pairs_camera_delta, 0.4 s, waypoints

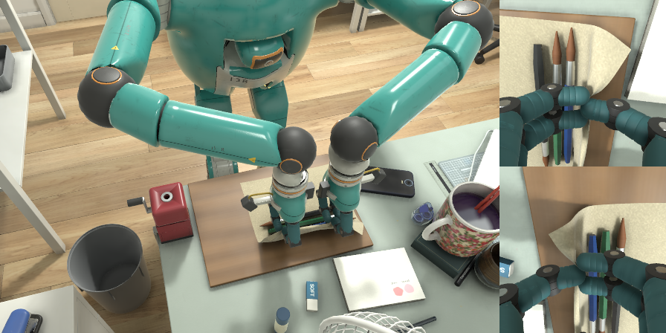R 69 126 810, 1 65 76, -27 -73 62, 0, tips 0 -6 130, 12 3 130, -12 3 130. L 167 110 824, 2 65 76, 26 73 -63, 0, tips 0 7 129, 12 -3 130, -12 -3 130. Base. Camera 767, 0 -61 -79

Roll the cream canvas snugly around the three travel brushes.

R: position x=-10 y=-29 z=+27 rotation rx=-2.7 ry=+0.7 rz=-0.6 thumb thumb_x=+0 thumb_y=+10 thumb_z=-7 index index_x=+0 index_y=-8 index_z=-5 middle middle_x=+0 middle_y=-8 middle_z=-5 | L: position x=-11 y=-28 z=+26 rotation rx=-2.9 ry=+0.4 rz=-0.3 thumb thumb_x=+0 thumb_y=-9 thumb_z=-6 index index_x=+0 index_y=+7 index_z=-4 middle middle_x=+0 middle_y=+7 middle_z=-4
